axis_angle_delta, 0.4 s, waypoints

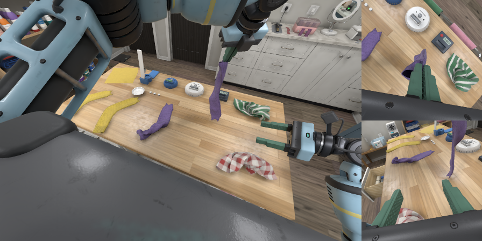R 464 -143 1017, 17 92 -34, 98 -18 -2, 68. L 617 44 1168, 36 22 -91, 53 -85 1, 2. Base. Head 22 52. Camera 140 28 1383, 57 23 -79, 37 -93 0

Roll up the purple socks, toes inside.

right position: 0.0 0.0 0.0
left position: -0.6 1.4 -2.0; rotation: 0.04 0.02 -1.00 3.9; gripper: 0.1
